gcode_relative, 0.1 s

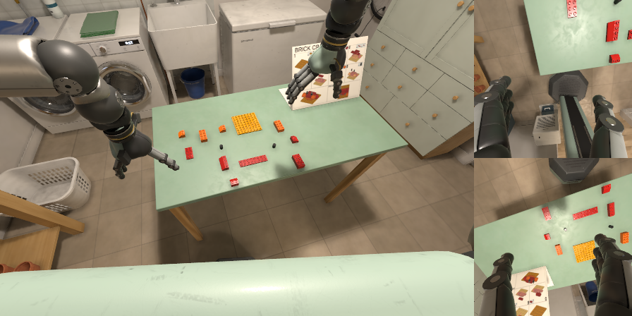R 613 -265 1150, 0 0 -100, 0 100 0, 126, tips 0 -75 145, 23 74 147, 0 74 147, -23 74 147. L 421 242 1059, 0 0 -100, 0 -100 0, 126, tips 0 76 145, 23 -74 147, 0 -74 147, -23 -74 147. Base. Camera 127 -3 1529, 56 -2 -83, -4 -100 0

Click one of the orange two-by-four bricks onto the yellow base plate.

T1 G91 G1 X0.3 Y0.3 Z0.2
T2 G91 G1 X0.0 Y0.1 Z0.0
